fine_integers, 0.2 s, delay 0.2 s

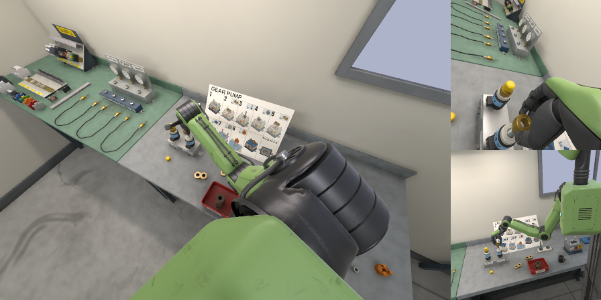R 581 -248 1063, 0 0 -100, 95 -30 0, 24, tips 15 28 124, 24 66 125, 6 66 125, -10 43 56. Head -43 58. Camera 101 -47 1658, 39 -36 -84, -68 -73 0
58127,-24810,106346,-25292,-18572,41,2362,1473,2751,12400,2402,6638,12518,644,6587,12527,-986,4260,5589,-7496,10058

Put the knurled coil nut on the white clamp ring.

58093,-24857,104598,-25214,-18679,8,876,1648,4340,11992,2256,5725,12329,564,5868,12255,-984,4264,5579,-7482,10060
